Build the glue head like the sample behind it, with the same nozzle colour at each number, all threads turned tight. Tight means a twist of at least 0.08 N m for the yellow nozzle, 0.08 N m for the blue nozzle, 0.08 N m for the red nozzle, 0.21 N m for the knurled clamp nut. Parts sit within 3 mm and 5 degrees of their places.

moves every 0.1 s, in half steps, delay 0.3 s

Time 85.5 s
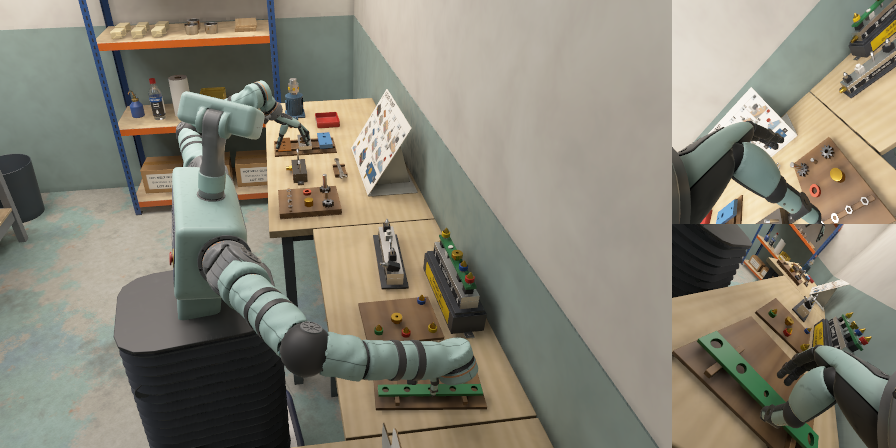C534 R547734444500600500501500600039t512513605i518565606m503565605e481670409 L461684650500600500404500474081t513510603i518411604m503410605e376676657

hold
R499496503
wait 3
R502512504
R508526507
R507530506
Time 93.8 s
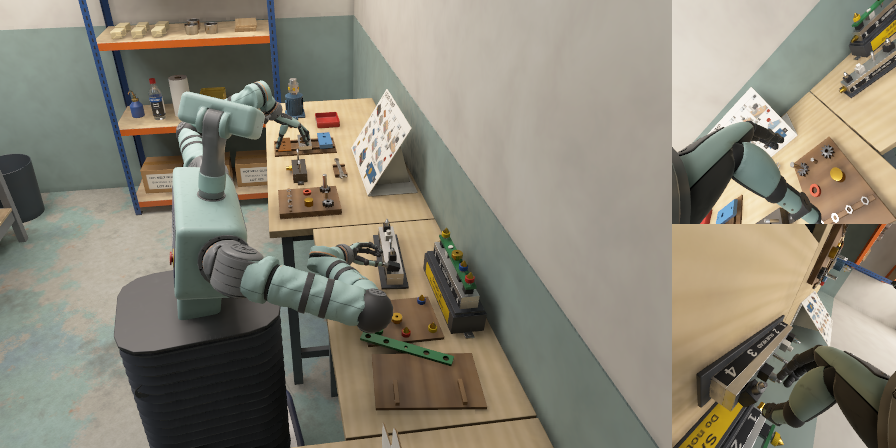C534 R526728548594535503497501600033t512516604i518562605m503562605e513694458 L461685650500600500404500474081t513510603i518411604m503410605e376676657

R499498498
R504504498
R510512498499500498500
R514516498e500498500
R517518499e500496500
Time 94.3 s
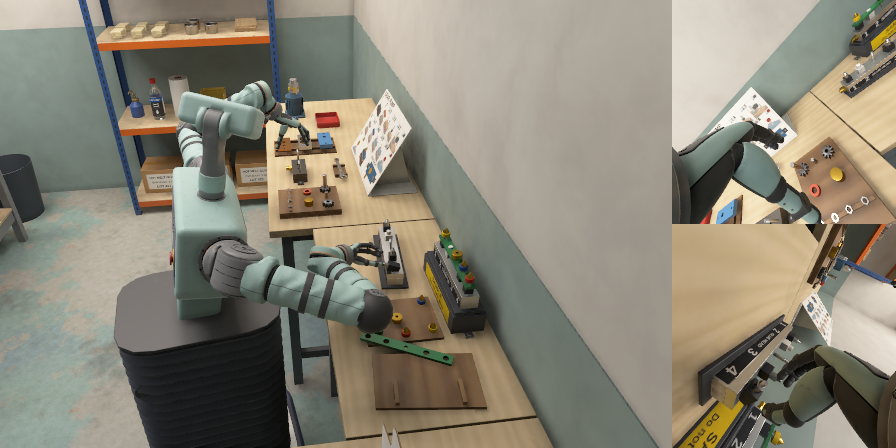C534 R527728548594535503497501600033t512516604i518562605m503562605e513694457 L461685650500600500404500474081t513510603i518411604m503410605e376676657

R517514499
R514512498
R513510499
R508504498
R504500498
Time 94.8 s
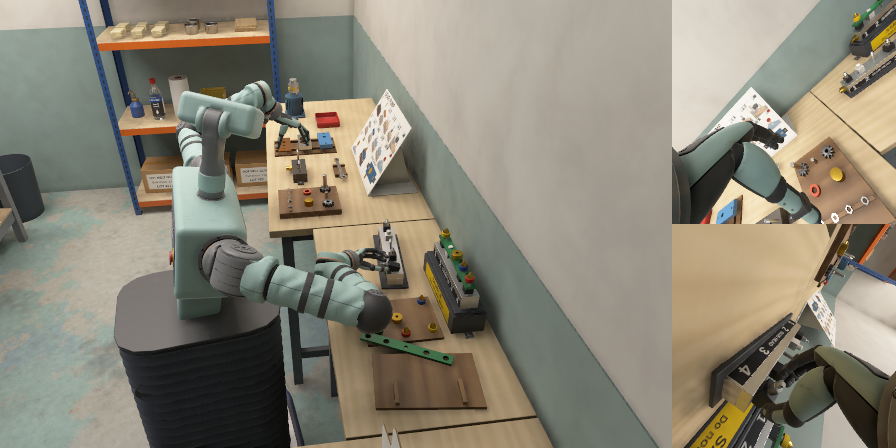C534 R531733548594534502497501600033t512516604i518562605m503562605e513694457 L461685650500600500404500474081t513510603i518411604m503410605e375676657

R501498497
R499498498
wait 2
Rt500503500i500499500m500497500
Rt500509500i500493500m500492500
Rt500504500i500496500m500497500
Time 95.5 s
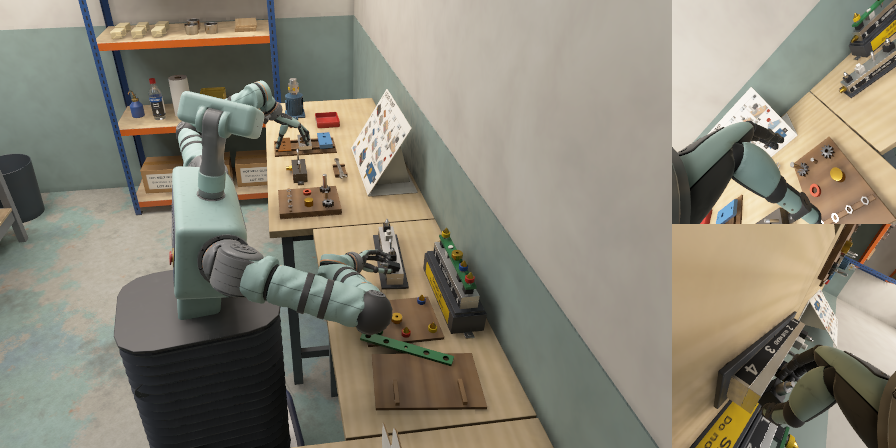C534 R533735548594534502497501600033t512516604i518562605m503562605e513694457 L461685650500600500404500474081t513510603i518411604m503410605e375676657

Rt501506499i500497500m500498499
Rt500501500m500498500
Rt500503500i500496500m500495500
hold
Rt500499500m500501500
Rt501505499m500498499
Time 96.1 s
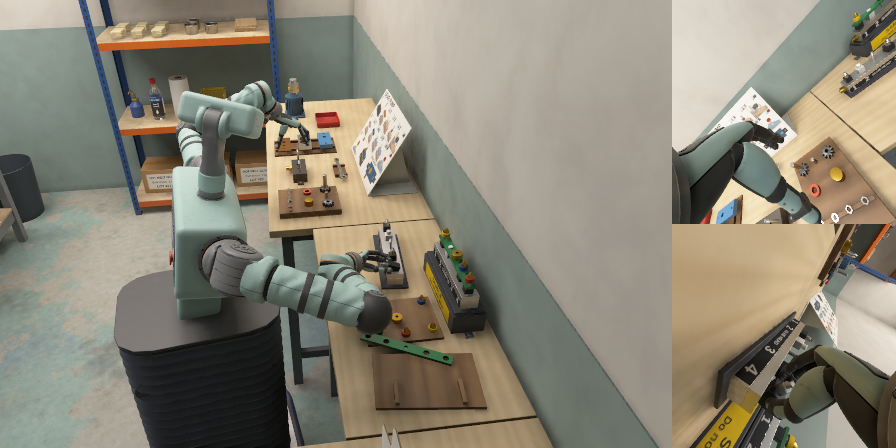C534 R533735548594534502497501600021t513523604i518557605m503557605e513694457 L461685650500600500404500474081t513510603i518411604m503410605e375676657

Rt501514496i500493498m500495498
Rt502521493i500488496m501492497
hold
Rt502520493i499487496m500491497
hold
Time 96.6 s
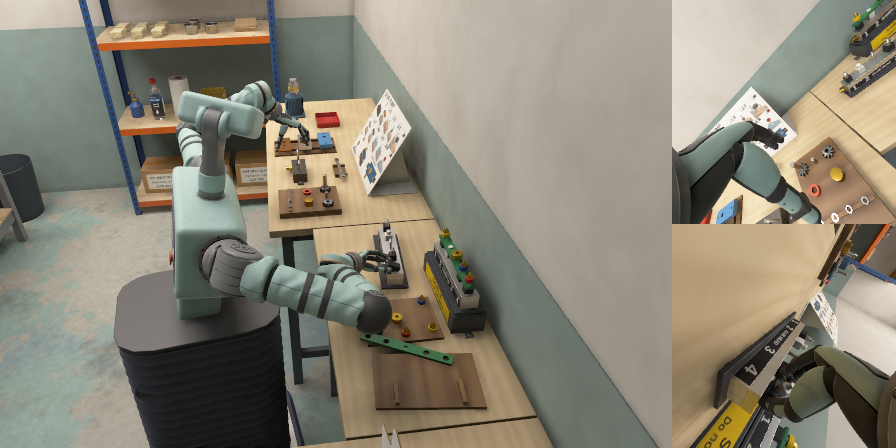C534 R533735548594534502497501600018t513524604i518555605m503555605e513694457 L461685650500600500404500474081t513510603i518411604m503410605e375676657

R499494498
R496490497
R496488497
R496484497504504503500
R496480497508510507500
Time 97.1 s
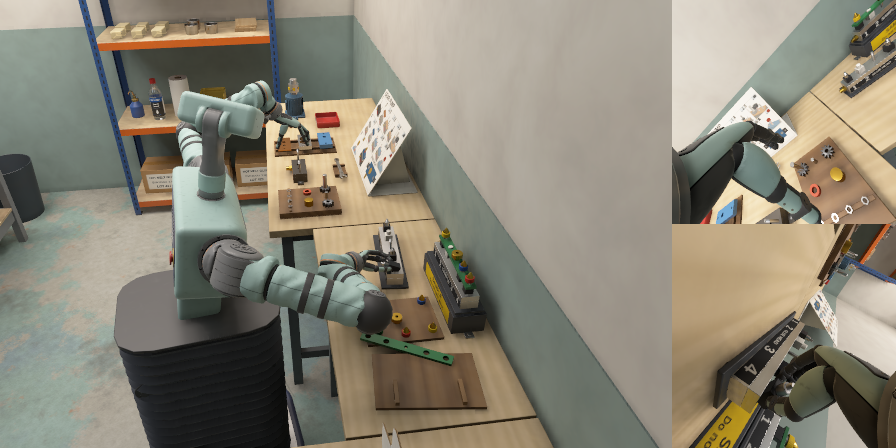C534 R533734548594534502497501600017t513525604i517554605m503554605e513694457 L461685650500600500404500474081t513510603i518411604m503410605e375676657

R496478500517524517500
R496476502528540527500e496538529
R499474503532546531500
R499474503530546532500
R500474500530546532500
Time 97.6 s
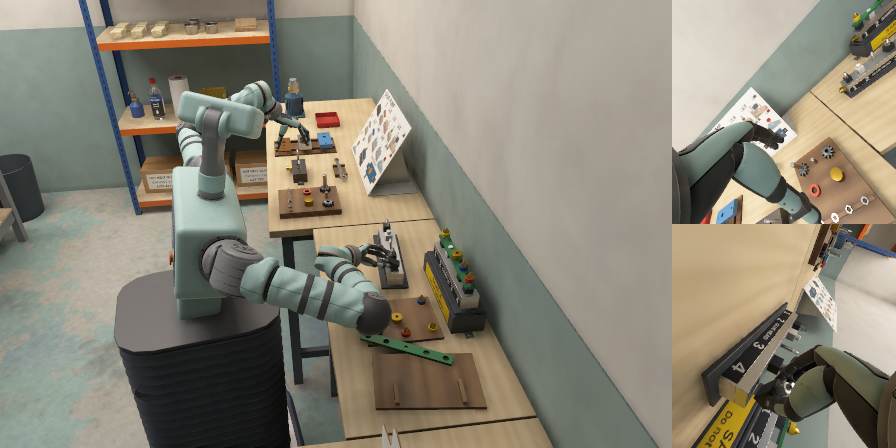C534 R532730548590544494511492599017t513525604i517554605m503554605e513696458 L461685650500600500404500474081t513510603i518411604m503410605e375676657

R502474499532548531500
R504476500531548530500e480550547
R508476498530546530500e479544550
R510476498530546530500e473544552
R512478497531546530500e469544556
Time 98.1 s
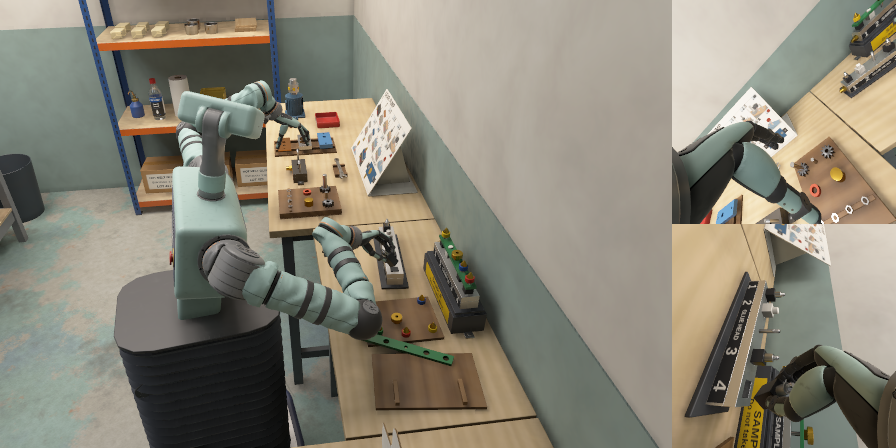C534 R532725548563574476558475578017t513525604i517554605m503554605e509710468 L461685650500600500404500474081t513510603i518411604m503410605e376676657

R516482497531546530500e466538560
R518486496530546532500e468532564
R518490496530548532500t500520493e478512552
R518494496529546529500e492498535
R514500498524538522500e501492517
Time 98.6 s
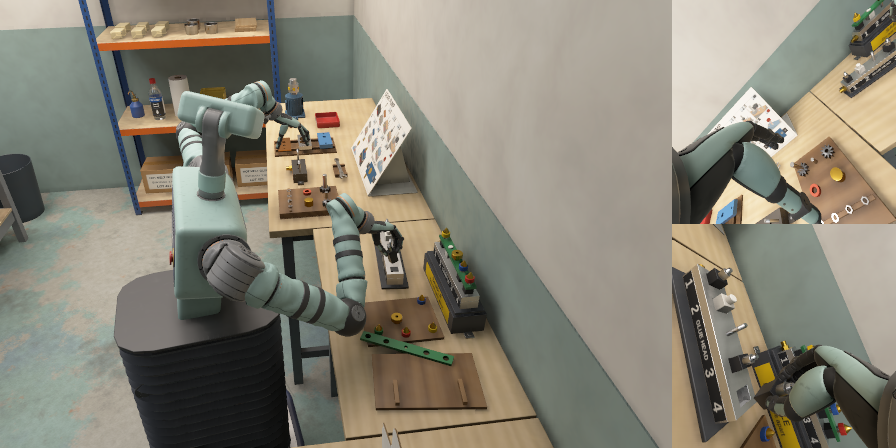C534 R535721548527595482591482538017t513525604i517554605m503554605e501722483 L461685650500600500404500474081t513510603i518411604m503410605e376676657

R509506496518528516500e504494505
R503504496511514508500e507492492
R498504496
R498502496e515488484
R499502498e517488483
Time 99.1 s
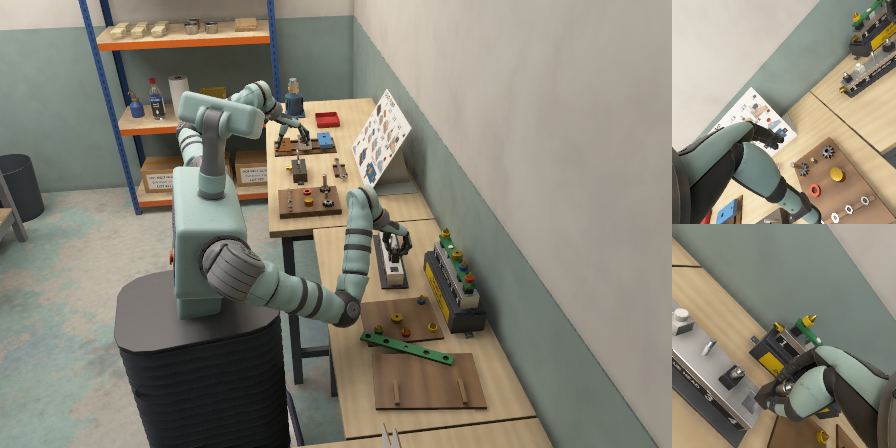C534 R538722549500600499600500502017t512525604i517554605m503554605e498724492 L461685650500600500404500474081t513510603i518411604m503410605e376676657

R499508498e509494487
R498512496e503500488
R496508497e500500491
R496504497
hold
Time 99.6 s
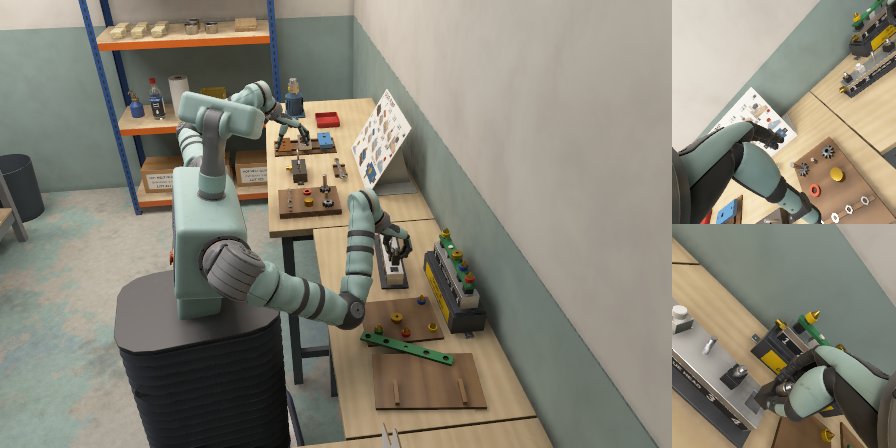C534 R538725549500600500600500502017t512525604i517554605m503554605e501722488 L461685650500600500404500474081t513510603i518411604m503410605e376676657

hold
hold
Re516482488
R497496499e540448464
Re555418452
Re553404453
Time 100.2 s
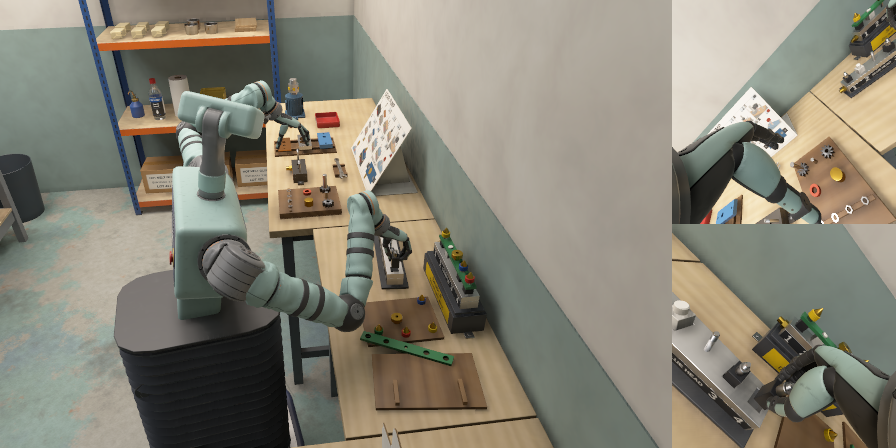C534 R538726549500600500600500502017t512525604i517554605m503554605e501722487 L461685650500600500404500474081t513510603i518411604m503410605e376676657

Re545398464
Re536396472
Re526394481
Re517396490
Re507426497
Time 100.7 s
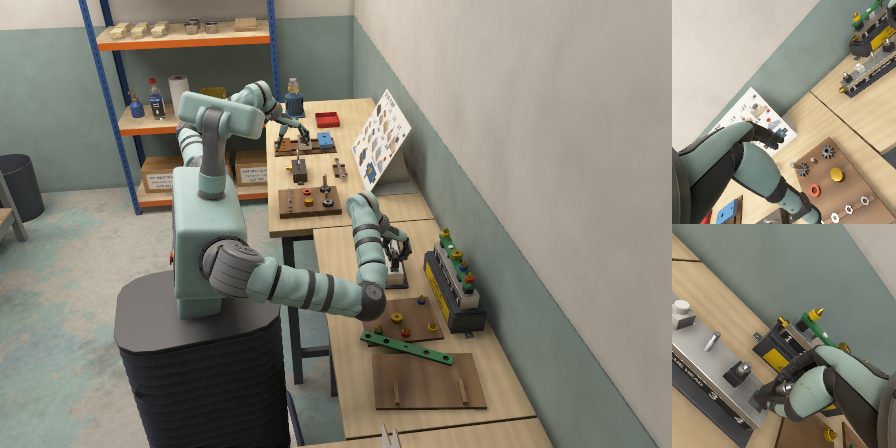C534 R538727549501600499600499501017t512525604i517554605m503554605e513701476 L461685650500600500404500474081t513510603i518411604m503410605e376676657

hold
hold
hold
hold
R496502497501496502500
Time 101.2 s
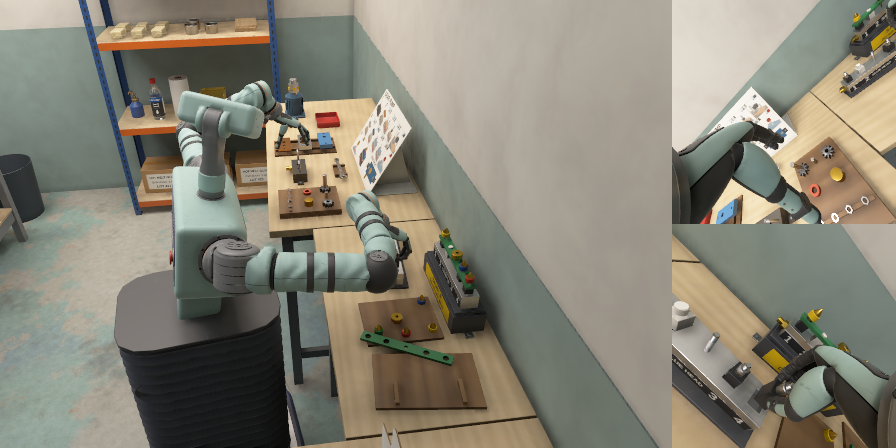C534 R538726549501600500600499501017t512525604i517554605m503554605e517680473 L461685650500600500404500474081t513510603i518411604m503410605e375676657

R495506498501492502500
R496506497
R499504498
R499502498
R497500499
